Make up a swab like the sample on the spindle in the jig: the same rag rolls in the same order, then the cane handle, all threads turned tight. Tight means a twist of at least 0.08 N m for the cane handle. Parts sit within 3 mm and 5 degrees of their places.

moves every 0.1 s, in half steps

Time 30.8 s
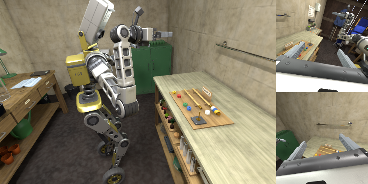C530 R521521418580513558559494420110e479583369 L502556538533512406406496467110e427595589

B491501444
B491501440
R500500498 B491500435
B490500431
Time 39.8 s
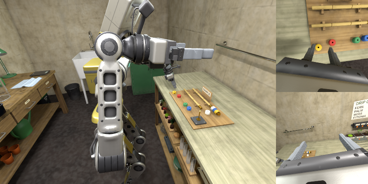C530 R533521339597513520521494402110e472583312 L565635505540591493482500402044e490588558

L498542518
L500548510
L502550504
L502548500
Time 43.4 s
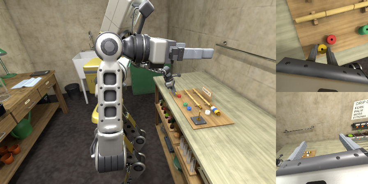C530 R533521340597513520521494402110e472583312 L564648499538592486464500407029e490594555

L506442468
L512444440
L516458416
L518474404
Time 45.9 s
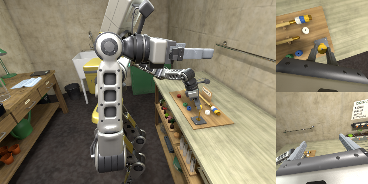C530 R533521339597513520521494402110e472583312 L581627419537592485463500407029e532597490

L508506488
L504506492
L502506496
L500506500
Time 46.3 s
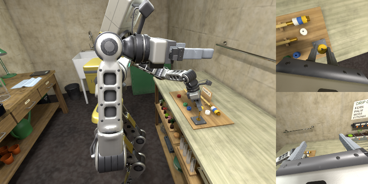C530 R533521339597513520521494402110e472583312 L582628417537592485463500407029e532596488

L500508500
L500508500
hold
hold
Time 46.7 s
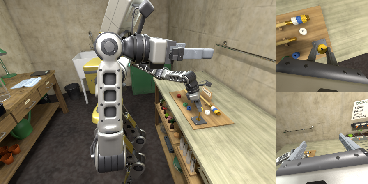C530 R533521339597513520521494402110e472583312 L582630417537592485463500407029e532597488

hold
L500522500
L500546500
L500560502
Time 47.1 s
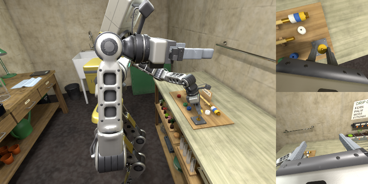C530 R533521339597513520521494402110e472583312 L582636417537592485463500407029e531599489

L500562500
L500552500
L500538500e500500504
L500520500e506492506
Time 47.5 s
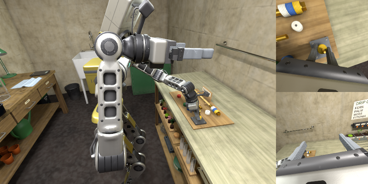C530 R533521339597513520521494402110e472583312 L582646417537592485463500407029e529602489

hold
L500502500500500500500
hold
L500502500500500500515
hold
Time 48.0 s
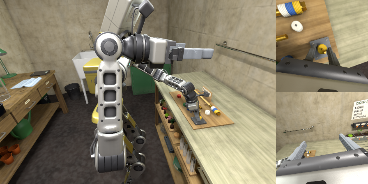C530 R533521339597513520521494402110e472583312 L582647417538591485463500407044e529601490

hold
hold
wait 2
L490480502
L482458510
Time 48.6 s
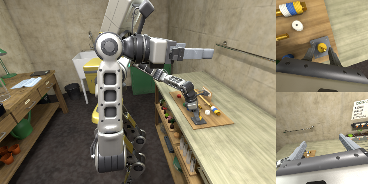C530 R533521339597513520521494402110e472583312 L580642418538591485463500407044e530600492

L480446530500506500500
L482448554500512498500
L488458576498518496500
L494474588498524496500
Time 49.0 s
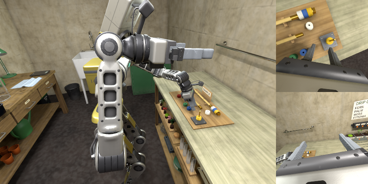C530 R533521339597513520521494402110e472583312 L577634431538590480454500411044e530599504

L496484592498526498500
L496492586498526498500
L496516564498518498500
L498542538
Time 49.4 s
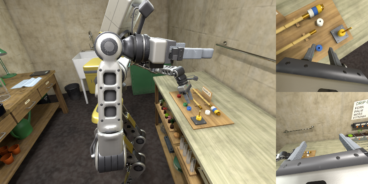C530 R533521340597513520521494402110e472583312 L576635447536589473440500420044e524598523

L500546516500502500500
L502536506
L500520502
hold
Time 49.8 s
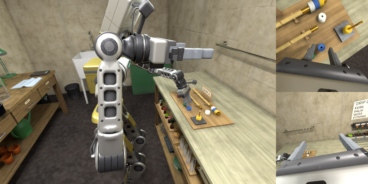C530 R533521339597513520521494402110e472583312 L577641448536589473440500420044e521600525

hold
hold
L502522498
L504540496
L504542496
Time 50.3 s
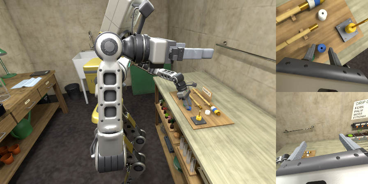C530 R533521339597513520521494402110e472583312 L577647448536590473440500420044e520602524

L504532498
L500518498
L498506500
hold
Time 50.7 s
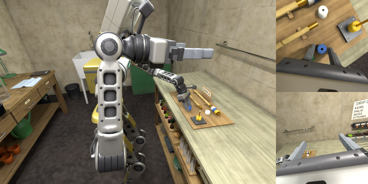C530 R533521339597513520521494402110e472583312 L577650447536589473440500420044e519603523

hold
L500500500500500500476
hold
hold
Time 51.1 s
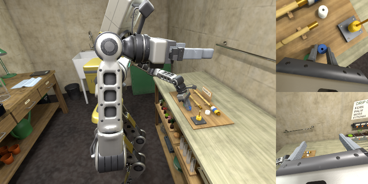C530 R533521339597513520521494402110e472583312 L577650447536589473440500420029e519603523

hold
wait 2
L500478500
L502456496
L504438482
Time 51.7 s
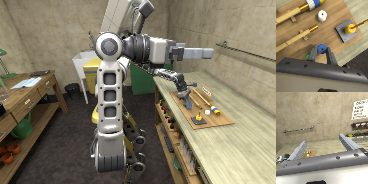C530 R533521340597513520521494402110e472583312 L577644447536589473440500420029e520602524

L504430462
L506434442
L506446426
L506458428
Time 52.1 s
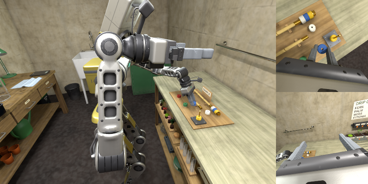C530 R533521339597513520521494402110e472583312 L579631433536590473440500420029e528597514

L506466436
L506480448
L504492460
L502498478
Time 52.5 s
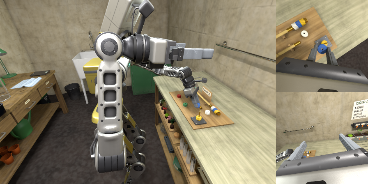C530 R533521339597513520521494402110e472583312 L580627423536590473440500420029e532595503

hold
hold
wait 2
L504502490
L510502478
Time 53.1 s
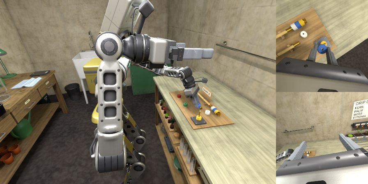C530 R533521340597513520521494402110e472583312 L580627422536589473440500420029e533595501

L510502474
L508504480
L506504486
L504504492
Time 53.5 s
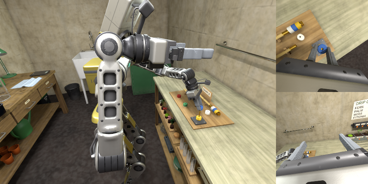C530 R533521339597513520521494402110e472583312 L582628418536590473440500420029e533594496

L502506496
L500508500
L500508500
L500506500
